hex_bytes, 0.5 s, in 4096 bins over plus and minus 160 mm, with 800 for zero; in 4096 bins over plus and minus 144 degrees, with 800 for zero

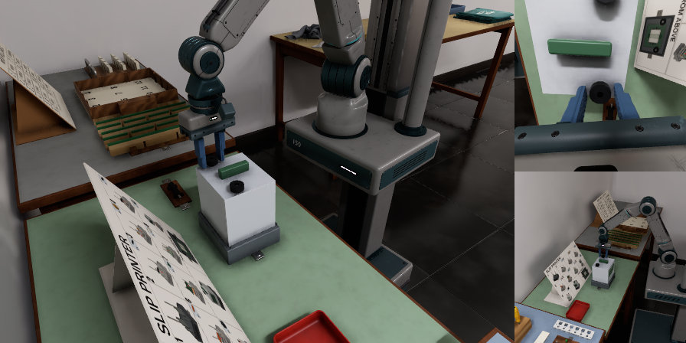R -113 415 686, -1 100 0, -77 -1 -64, 37. Base. Camera 610, -1 55 83, 100 2 0

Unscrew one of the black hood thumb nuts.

7FA80B7FF8047FFB3AA8E800800800
